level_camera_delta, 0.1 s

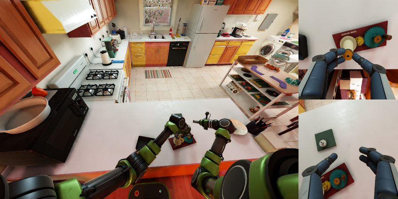R 428 738 446, 7 82 57, 99 2 -15, 54, tips 0 -36 146, 12 35 147, -12 35 147. L 248 767 334, -1 100 0, 100 1 -4, 15, tips 0 18 145, 12 -15 147, -12 -14 146. Base. Camera 1808, 1 72 69, 100 -1 0

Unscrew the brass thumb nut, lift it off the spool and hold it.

R500500500500500500501t500500500i500500500m500500500 L500500501501442500485t500489496i500508497m500508497 B500500500
